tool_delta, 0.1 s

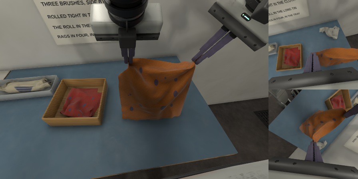R 199 223 313, -19 93 32, -65 -36 66, 3. L -18 223 313, -3 90 44, 100 1 5, 2. Base. Head -10 50. Camera 519, 0 76 64, 100 0 0

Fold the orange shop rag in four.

R494534489496497488501 L514484480503503489501 E499500
